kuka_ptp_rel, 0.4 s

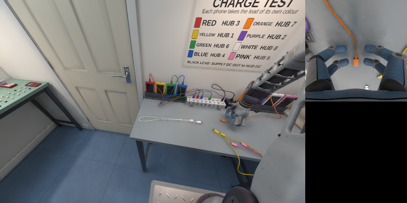R joints 27 41 105 0 34 156, 763 -246 868, 0 0 -100, -100 6 0, 37, tips 18 -27 131, 18 26 131, -18 25 130, -18 -26 130. Torso joints 438. Base. Head 9 42. Camera 282 203 1415, 73 11 -67, 15 -99 0

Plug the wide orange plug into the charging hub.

PTP_REL {A1 -0.06, A2 1.64, A3 -0.07, A4 -0.40, A5 -1.67, A6 0.52}
GRIP(25.0)
SET_thumb({thumb_x 0.0, thumb_y 3.1, thumb_z 0.5})
SET_index({index_x 0.0, index_y -5.7, index_z -0.1})
SET_middle({middle_x 0.0, middle_y -5.7, middle_z -0.1})
SET_ring({ring_x 0.0, ring_y 5.7, ring_z -0.1})
